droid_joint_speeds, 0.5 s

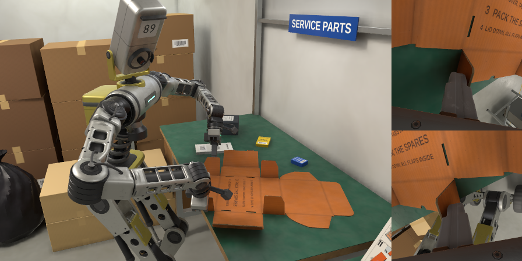R joints 53 75 -73 118 -76 58 28, 340 -207 854, -4 57 -82, 4 -82 -58, 0. L joints 54 62 -77 128 -99 53 63, 324 107 853, 3 -57 -82, 5 -82 57, 0. Torso joints 391. Base. Camera 522 -1091 1469, -20 91 -37, 98 21 -4

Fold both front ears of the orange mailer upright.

[0.20, -0.43, -0.22, 0.17, -0.63, 0.09, 0.80, 1.00, 0.15, -0.62, -0.15, -0.13, -0.43, 0.35, 0.60, 1.00, 0.000, 0.000, 0.000, 0.000]
